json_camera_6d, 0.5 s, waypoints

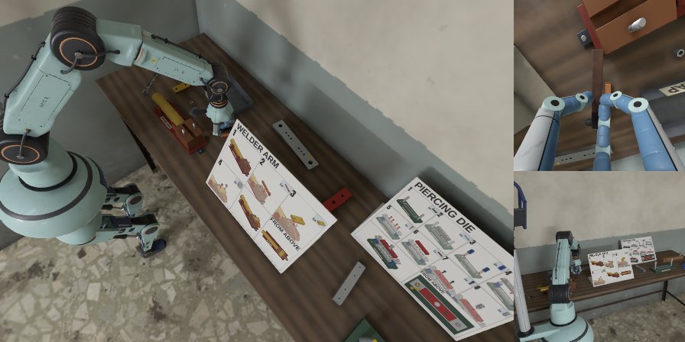R -136 -162 1038, -7 46 89, 27 -85 46, 9, tips 0 -18 146, 9 4 143, 0 9 140. Base. Camera 930, 6 -48 -88
{"arm": {"position": [-0.136, -0.162, 1.038], "rotation": [-0.960, -0.272, 0.069, 0.273, -0.846, 0.458], "gripper": 0.009, "thumb": [0.000, -0.018, 0.146], "index": [0.009, 0.004, 0.143], "middle": [0.000, 0.009, 0.140]}, "base": [0.000, 0.000, 0.000]}

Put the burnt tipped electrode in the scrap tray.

{"arm": {"position": [-0.117, -0.262, 1.092], "rotation": [-0.798, -0.552, 0.241, 0.601, -0.702, 0.382], "gripper": 0.000, "thumb": [0.000, 0.005, 0.133], "index": [-0.013, -0.006, 0.127], "middle": [0.010, -0.006, 0.130]}, "base": [0.000, 0.000, 0.000]}
